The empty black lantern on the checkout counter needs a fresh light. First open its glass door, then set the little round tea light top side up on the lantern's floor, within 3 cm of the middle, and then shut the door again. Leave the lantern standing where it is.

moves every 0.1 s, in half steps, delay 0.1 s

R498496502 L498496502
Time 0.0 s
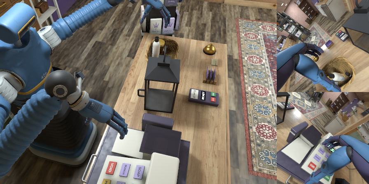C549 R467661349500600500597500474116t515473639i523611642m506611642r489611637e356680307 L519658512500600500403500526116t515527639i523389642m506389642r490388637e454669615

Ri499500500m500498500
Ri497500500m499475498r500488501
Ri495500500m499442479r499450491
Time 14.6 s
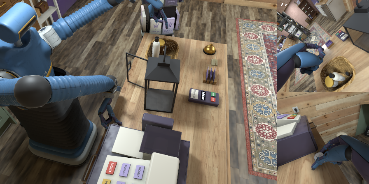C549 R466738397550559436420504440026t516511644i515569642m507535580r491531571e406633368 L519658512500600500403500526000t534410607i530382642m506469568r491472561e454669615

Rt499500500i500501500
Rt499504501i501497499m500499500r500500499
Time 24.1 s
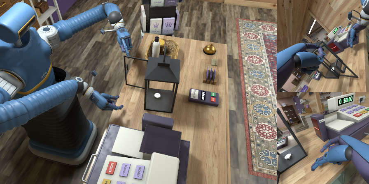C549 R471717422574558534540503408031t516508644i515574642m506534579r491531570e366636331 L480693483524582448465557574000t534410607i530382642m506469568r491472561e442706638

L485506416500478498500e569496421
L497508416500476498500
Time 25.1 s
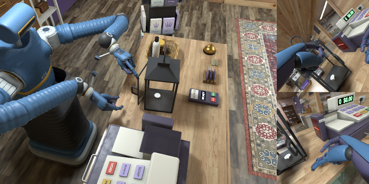C549 R471717421574558535540504408031t516508644i515574642m506534579r491531570e366635331 L490698448542582462440557556000t534410607i530382642m506469568r491472561e468706599

L514500490500494500500
L510498494
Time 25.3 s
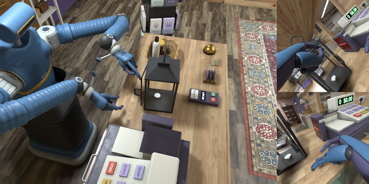C549 R471718421574558535540504408031t516508644i515574642m506534579r491531570e366636331 L492698447542582462438557554000t534410607i530382642m506469568r491472561e469706597

L508494496500496498500
hold
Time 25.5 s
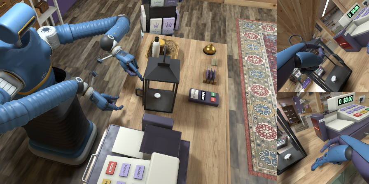C549 R471718421574558535540504408031t516508644i515574642m506534579r491531570e366636331 L493698446543582463438557554000t534410607i530382642m506469568r491472561e469706596

L502496500500498500500
R498498500 L502496500
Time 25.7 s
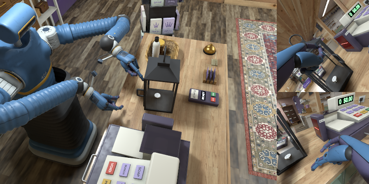C549 R471718421574558535540504408031t516508644i515574642m506534579r491531570e366636331 L493698446544582463438557553000t534410607i530382642m506469568r491472561e469706595

L504496498500498500500
hold
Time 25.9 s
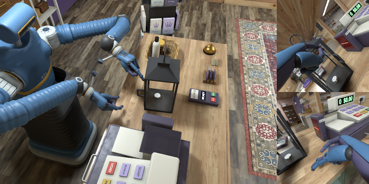C549 R471718421574558535540504408031t516508644i515574642m506534579r491531570e366636331 L494698446544582464437557553000t534410607i530382642m506469568r491472561e469706595

L502498500
L502498500
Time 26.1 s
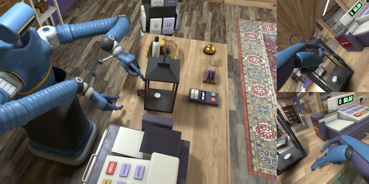C549 R471718421574558535540504409031t516508644i515574642m506534579r491531570e366636331 L494698446544582464437557553000t534410607i530382642m506469568r491472561e469706595

L502496500
hold
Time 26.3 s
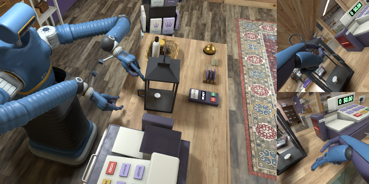C549 R471718421574558535540504408031t516508644i515574642m506534579r491531570e366636331 L495698446544582464437557553000t534410607i530383642m506469568r491472561e469706595

hold
Li499498499
hold
L498498504i499497499
L486494512
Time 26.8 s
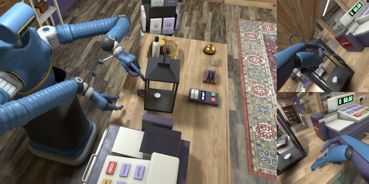C549 R471718421574558535540504408031t516508644i515574642m506534579r491531570e366636331 L495698446544582464437557553000t534410607i530383642m506469568r491472561e469706595

L470490525
L457484539
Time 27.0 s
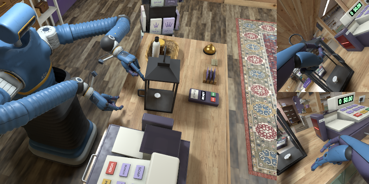C549 R472718421574558535540504409031t516508644i515574642m506534579r491531570e366636331 L492697448544582464437557553000t534410607i529381641m506469568r491472561e469706597

L453482551500502500500i500501500e481492546
L457480565500506500500e469490569
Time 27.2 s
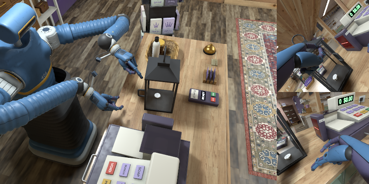C549 R471718421574558535540504409031t516508644i515574642m506534579r491531570e366636331 L488696452544582464437557553000t534410607i529381641m506469568r491472561e467705601

R498496502 L463480577500510500500e457496587
L473478584500514502500e446496597
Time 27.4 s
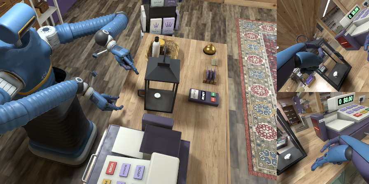C549 R471718421574558535540504409031t516508644i515574642m506534579r491531570e366636331 L484694459543582462439558554000t534410607i529382641m506469568r491472561e462704610

L481480582500514502500
L487482568500512500500
